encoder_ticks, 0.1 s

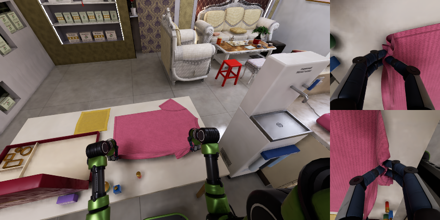R joints 6 -4 124 15 -83 160, 474 -237 123, -1 0 -100, -96 -29 1, 0, tips 0 -8 145, 12 5 146, -12 5 146. L joints 6 -1 110 13 -70 161, 515 243 59, 0 0 -100, 97 -22 0, 0, tips 0 8 145, 12 -4 146, -12 -5 147. Torso joints 644. Base. Head -9 46. Camera 112 -12 851, 69 -10 -72, -15 -99 0
2119,2003,3457,2213,1107,3868,0,0,-8,145,12,5,146,-12,5,146,2116,2034,3296,2193,1246,3880,0,0,8,145,12,-4,146,-12,-5,147,644,0,0,2048,1951,2569

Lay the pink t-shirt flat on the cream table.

2108,2083,3423,2206,1065,3889,1,0,20,127,12,-16,135,-12,-17,134,2114,2068,3286,2191,1224,3887,0,0,-20,128,12,17,134,-12,19,133,644,0,0,2048,1953,2569
